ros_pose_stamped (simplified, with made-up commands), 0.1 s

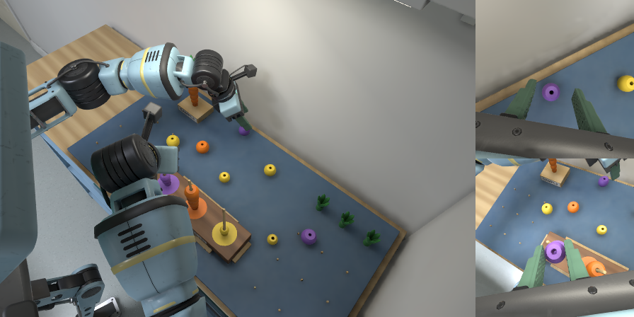R 488 55 215, 29 53 -80, 87 -49 0, 28. L 759 160 82, 44 -16 -88, -33 -95 1, 54. Base. Camera 449 -342 774, 27 47 -84, 88 -47 3
right_pose: {position: {x: 0.4878, y: 0.0548, z: 0.2145}, orientation: {x: -0.818, y: -0.480, z: -0.272, w: 0.162}}
right_gripper: {position: 0.0285}
left_pose: {position: {x: 0.7593, y: 0.1605, z: 0.0821}, orientation: {x: 0.957, y: -0.159, z: 0.238, w: 0.044}}
left_gripper: {position: 0.0535}
base: {forward: 0.0000, left: 0.0000, turn_left: 0.000}

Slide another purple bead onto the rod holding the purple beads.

right_pose: {position: {x: 0.4878, y: 0.0783, z: 0.2095}, orientation: {x: -0.818, y: -0.480, z: -0.272, w: 0.162}}
right_gripper: {position: 0.0266}
left_pose: {position: {x: 0.7593, y: 0.1605, z: 0.0641}, orientation: {x: 0.957, y: -0.159, z: 0.237, w: 0.044}}
base: {forward: 0.0000, left: -0.0001, turn_left: 0.000}
